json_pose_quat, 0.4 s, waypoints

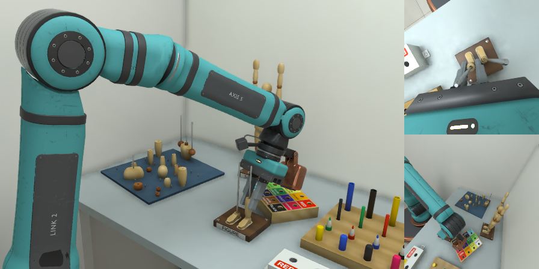R 547 -139 74, -41 10 -90, 23 97 0, 18. Camera -200 -627 577, 71 61 -34, 66 -75 2
{"arm": {"position": [0.547, -0.139, 0.074], "rotation": [0.217, -0.116, -0.969, -0.026], "gripper": 0.018}}

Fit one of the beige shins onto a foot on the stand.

{"arm": {"position": [0.547, -0.140, 0.075], "gripper": 0.032}}
